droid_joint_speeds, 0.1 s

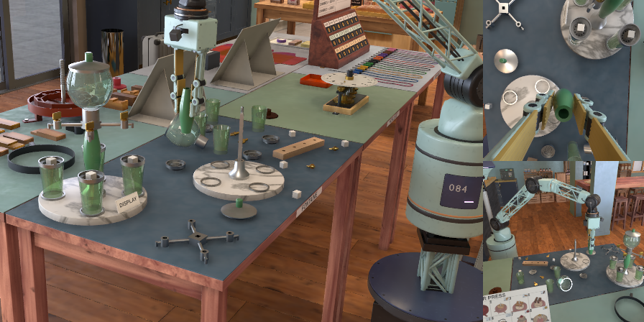R joints 61 48 57 0 74 -32, 504 -864 231, 1 -2 -100, -49 -87 1, 41. Torso joints 18. Camera 2210 -547 738, -93 -9 -36, -11 99 5

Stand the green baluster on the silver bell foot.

[-0.05, -0.40, 0.49, -0.02, -0.10, 0.05, 0.80, 0.000]
